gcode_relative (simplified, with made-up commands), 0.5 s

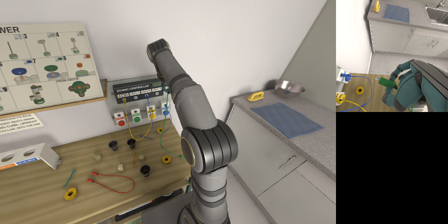R 494 -43 434, 52 20 -83, -41 -79 -45, 3, tips 15 28 90, 18 48 92, 5 38 52. Base. Head -20 40. Camera 19 130 744, 72 -26 -64, -34 -94 0

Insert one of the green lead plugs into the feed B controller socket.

G91 G1 X88.3 Y1.3 Z-75.0 A-10.6 B-2.7 C14.7 S0.0
M100 (thumb) 1.5 6.4 -4.9
M100 (index) 1.1 -5.9 -5.1
M100 (middle) 0.0 -1.0 1.1
